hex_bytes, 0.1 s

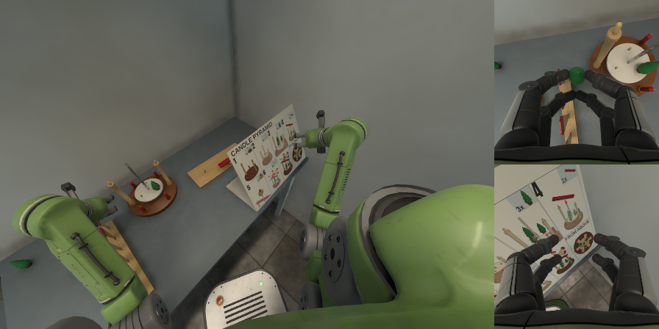R 241 465 512, -9 71 70, 99 0 14, 51, tips 18 -34 147, 18 34 147, -18 34 147, -18 -34 147. L -487 524 227, -41 82 40, 77 8 63, 21, tips 19 19 146, 18 -18 146, -18 -7 144, -18 6 144. Base. Camera 679, 0 78 63, 100 0 0

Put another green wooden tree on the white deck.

8008008008008008009728008008008008008008008008008008008007DD9268727977B782BF4A800800800800800800800800800800800800800800800
